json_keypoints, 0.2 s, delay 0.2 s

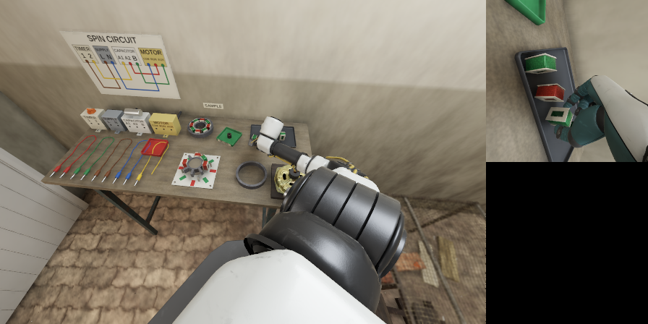R 356 -660 39, -23 -45 -86, 89 -46 0, 16, tips 15 25 125, 15 68 125, 6 43 74, -10 40 66, -21 39 59. Base. Head -49 52. Camera 40 -63 685, 40 -46 -79, -76 -65 0
{"arm": {"points": [384.4, -606.4, 142.3, 340.5, -652.0, 38.7, 372.3, -668.5, 38.8], "thumb": [15.1, 24.7, 124.6], "index": [15.2, 67.6, 125.5], "middle": [6.5, 43.5, 74.3], "ring": [-9.9, 40.0, 66.1], "little": [-21.3, 39.1, 59.2]}, "base": [0.0, 0.0, 0.000], "head": [-0.859, 0.908]}

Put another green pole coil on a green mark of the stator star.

{"arm": {"points": [383.7, -607.3, 139.7, 347.0, -656.6, 36.1, 364.8, -665.8, 36.2], "thumb": [15.8, 35.9, 122.0], "index": [16.0, 56.0, 122.9], "middle": [6.5, 43.5, 72.3], "ring": [-9.9, 40.0, 64.1], "little": [-21.1, 39.1, 59.1]}}
